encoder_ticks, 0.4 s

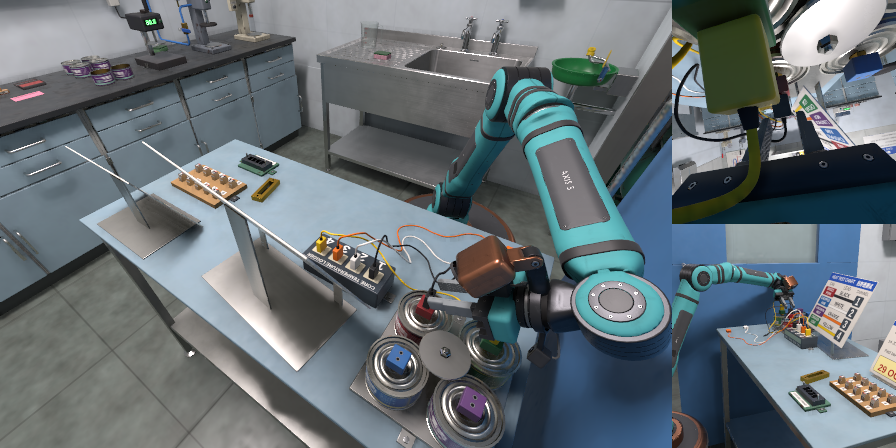R joints -42 23 78 -54 106 113, 733 368 141, 25 -83 -50, 96 28 0, 35. Base. Camera 1059 501 584, -45 -59 -67, -78 63 -2
1571,2314,2931,1430,3248,3337,35,0,0,2048

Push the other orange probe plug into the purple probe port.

1553,2266,2877,1516,3285,3127,35,0,0,2048
